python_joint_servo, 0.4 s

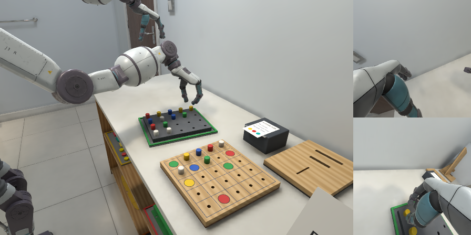R joints 51 11 -14 63 -17 -89 71, 853 -340 83, 0 1 -100, 40 -92 -1, 22, tips 21 36 154, 34 79 155, 9 79 154. L joints 102 22 -95 76 59 -65 63, 879 -3 340, 0 0 -100, -100 0 0, 119, tips 22 14 152, 30 -130 154, 6 -130 154. Torso joints 548. Camera 174 -1078 512, 55 69 -47, 77 -64 -3
right.servo_j([0.893, 0.192, -0.253, 1.104, -0.296, -1.549, 1.244])
right.gripper.move(0.022)
right.move_thumb(0.021, 0.036, 0.154)
right.move_index(0.034, 0.079, 0.155)
right.move_middle(0.009, 0.079, 0.154)
left.servo_j([1.776, 0.381, -1.662, 1.335, 1.026, -1.142, 1.103])
left.gripper.move(0.119)
left.move_thumb(0.022, 0.014, 0.152)
left.move_index(0.030, -0.130, 0.154)
left.move_middle(0.006, -0.130, 0.154)
torso.move(0.548)

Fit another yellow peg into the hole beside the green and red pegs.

right.servo_j([0.891, 0.200, -0.269, 1.097, -0.282, -1.538, 1.261])
right.move_thumb(0.021, 0.036, 0.153)
right.move_index(0.034, 0.079, 0.154)
